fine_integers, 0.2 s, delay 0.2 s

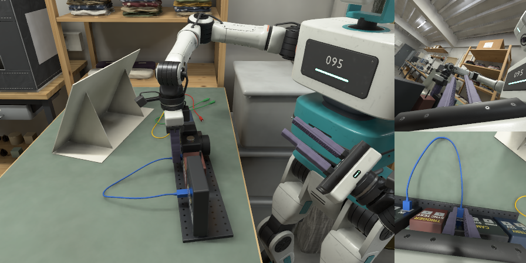R 489 -197 57, -2 1 -100, -30 -95 0, 19. L 308 62 242, 37 -84 39, -82 -10 56, 26. Base. Camera 732 457 549, -37 -78 -51, -90 43 1
48854,-19728,5669,-31011,4711,389,1891,30769,6179,24246,12148,-3074,11660,2592,0,0,0

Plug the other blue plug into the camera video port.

49238,-19799,5769,-31090,4619,107,0,30687,6217,24268,12134,-3080,11670,2592,-32,8,-1
